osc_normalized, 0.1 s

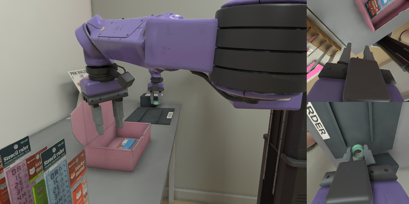R 432 -527 57, 0 0 -100, 100 -7 0, 36. L 445 264 182, -1 -14 -99, -75 -65 10, 40. Base. Camera 267 735 358, 14 -96 -23, -99 -14 -1

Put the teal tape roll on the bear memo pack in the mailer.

[0.005, 0.138, 0.044, 0.000, 0.000, 0.000, 0.29, 0.000, 0.000, 0.000, 0.000, 0.000, 0.000, 0.14, 0.000, 0.000, 0.000]
